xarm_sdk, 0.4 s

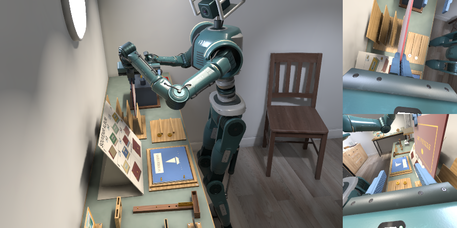R 379 -81 276, -1 98 -17, 100 1 0, 75. L 478 140 346, 0 -50 -87, -100 -1 0, 4. Base. Camera 402 1633 909, -6 -89 -45, -99 9 -5
right.set_servo_cartesian([379.1, -81.4, 275.6, 178.9, -80.1, 91.7])
right.set_gripper_position(578)
left.set_servo_cartesian([478.4, 140.1, 345.5, 179.7, -30.1, -89.3])
left.set_gripper_position(29)
base.move(0.0, 0.0, 0.0)

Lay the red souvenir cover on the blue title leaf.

right.set_servo_cartesian([378.4, -80.6, 275.5, 179.2, -80.0, 91.3])
left.set_servo_cartesian([393.6, 147.6, 355.6, 179.6, -30.3, -89.3])
left.set_gripper_position(0)
base.move(-0.1, 0.0, 0.0)
